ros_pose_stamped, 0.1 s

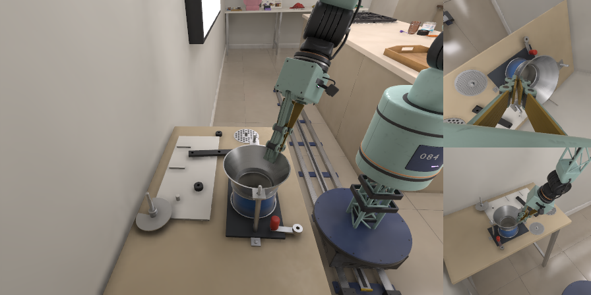R 320 -612 136, 36 -32 -88, 67 -57 48, 3. Camera 810 -715 527, -80 -6 -60, -6 100 -2
pose: {position: {x: 0.3203, y: -0.6116, z: 0.1359}, orientation: {x: 0.880, y: 0.406, z: 0.098, w: 0.226}}
gripper: {position: 0.0029}

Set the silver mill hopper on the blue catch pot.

gripper: {position: 0.0199}
